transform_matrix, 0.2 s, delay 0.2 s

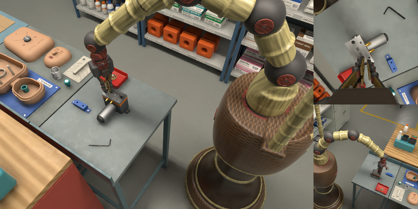R 703 124 114, 1 0 -100, 58 81 0, 8. Base. Camera 198 716 1017, 23 -54 -81, -92 -39 -1
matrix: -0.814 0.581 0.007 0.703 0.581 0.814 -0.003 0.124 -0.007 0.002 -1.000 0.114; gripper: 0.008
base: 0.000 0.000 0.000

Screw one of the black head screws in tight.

matrix: -0.406 0.914 0.007 0.705 0.914 0.406 -0.002 0.126 -0.004 0.006 -1.000 0.114; gripper: 0.005
